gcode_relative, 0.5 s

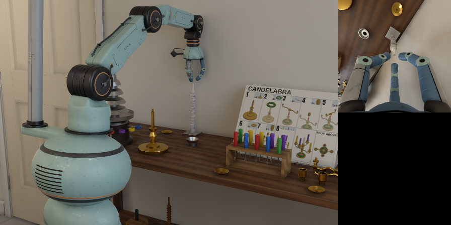R 660 -37 274, 5 0 -100, 100 3 5, 21, tips 0 -19 147, 16 10 147, -16 9 146. Base. Camera -1218 -1047 626, 83 50 -24, 52 -85 0

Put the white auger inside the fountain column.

G91 G1 X0.6 Y0.4 Z-11.4 A0.0 B0.0 C0.0 S13.2
M100 (thumb) 0.0 5.1 0.8
M100 (index) -3.9 -2.5 0.2
M100 (middle) 3.4 -2.1 0.9
